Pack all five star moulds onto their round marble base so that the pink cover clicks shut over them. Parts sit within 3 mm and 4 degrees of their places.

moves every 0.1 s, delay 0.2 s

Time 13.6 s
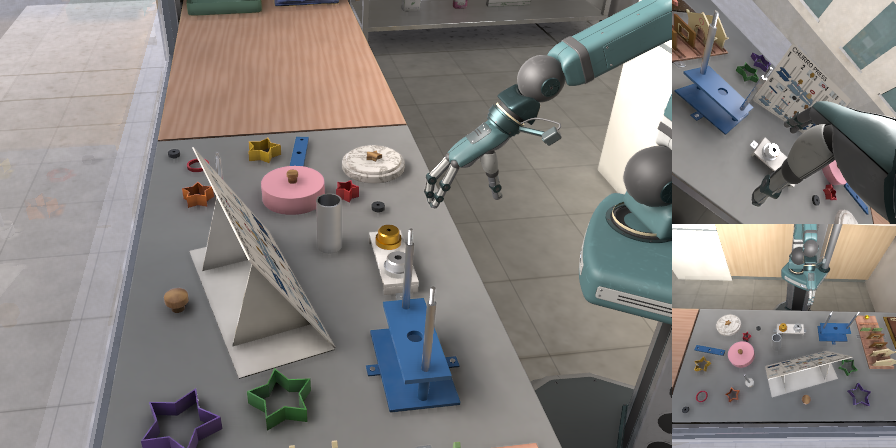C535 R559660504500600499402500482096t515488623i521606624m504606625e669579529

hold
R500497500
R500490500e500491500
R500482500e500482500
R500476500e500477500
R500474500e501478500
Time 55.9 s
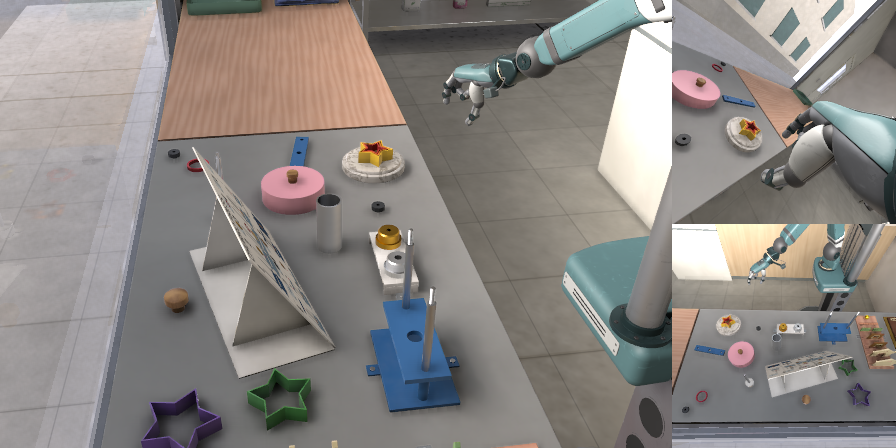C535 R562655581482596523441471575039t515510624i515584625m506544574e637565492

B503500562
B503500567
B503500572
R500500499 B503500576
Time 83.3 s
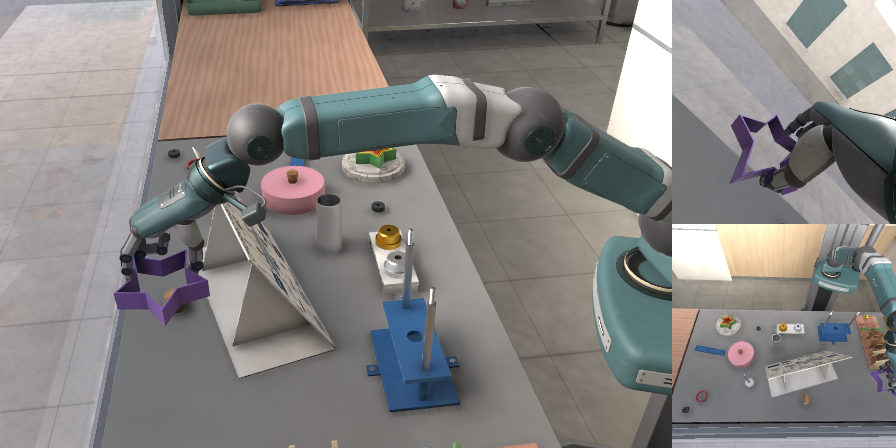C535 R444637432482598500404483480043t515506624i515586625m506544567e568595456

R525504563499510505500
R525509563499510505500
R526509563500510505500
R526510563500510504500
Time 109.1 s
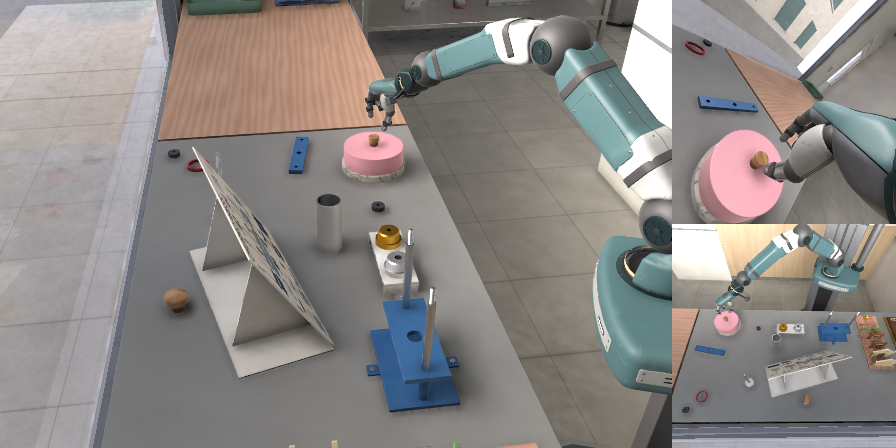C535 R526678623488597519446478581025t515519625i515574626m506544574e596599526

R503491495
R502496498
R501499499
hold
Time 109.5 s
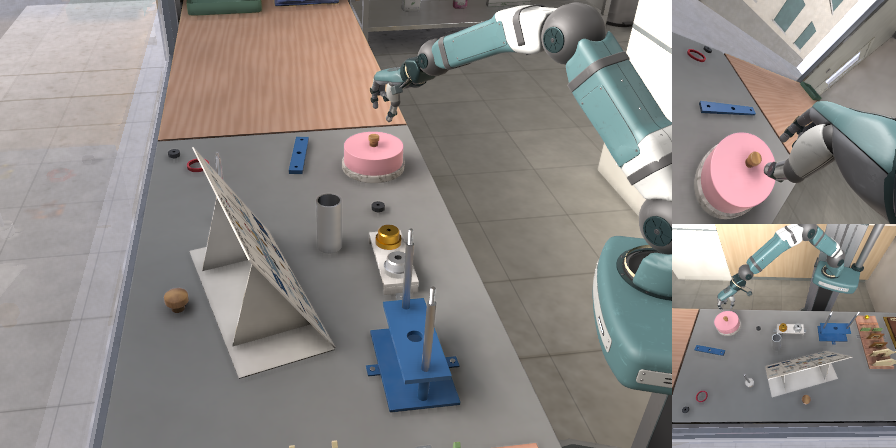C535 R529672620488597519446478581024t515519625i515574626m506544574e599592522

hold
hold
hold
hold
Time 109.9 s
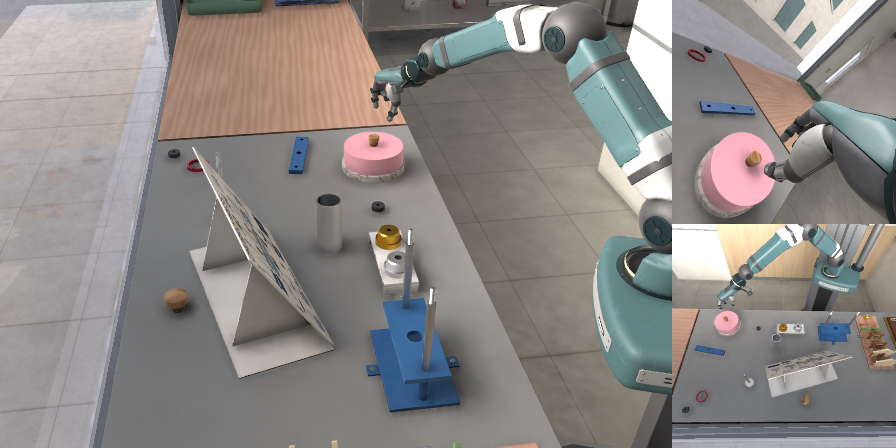C535 R529672620488598518446478581024t515519625i515574626m506544574e599592522

hold
hold
hold
hold
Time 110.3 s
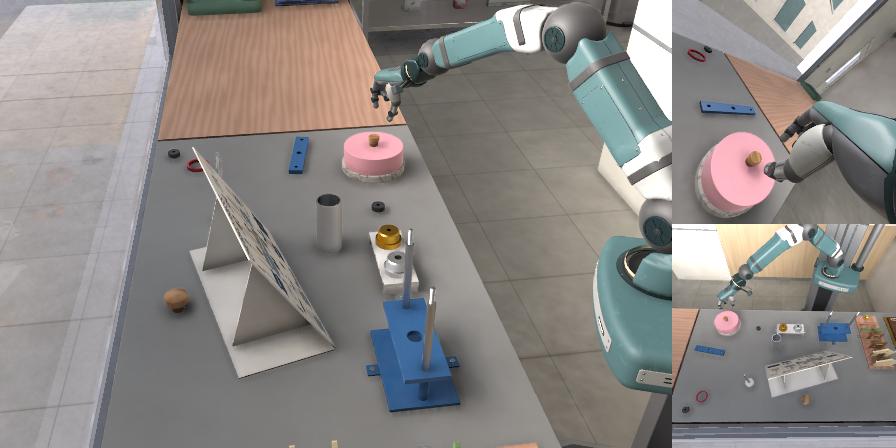C535 R529672620488598518446478581024t515519625i515574626m506544574e599592522

done
